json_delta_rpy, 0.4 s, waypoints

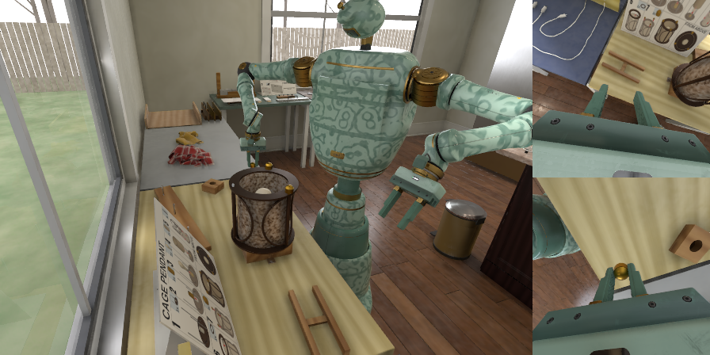R 239 -366 132, 1 0 -100, 78 -63 0, 24. L 484 337 283, 59 -21 -78, -35 -94 0, 47. Base. Camera 1152 499 698, -68 -58 -45, -66 75 2

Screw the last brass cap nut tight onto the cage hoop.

{"right": {"position": {"x": 106.6, "y": 76.1, "z": 81.8}, "rotation": {"roll": 0.0, "pitch": 0.3, "yaw": 23.6}, "grip": 0.00}, "left": {"position": {"x": 0.2, "y": 0.1, "z": 0.0}}}
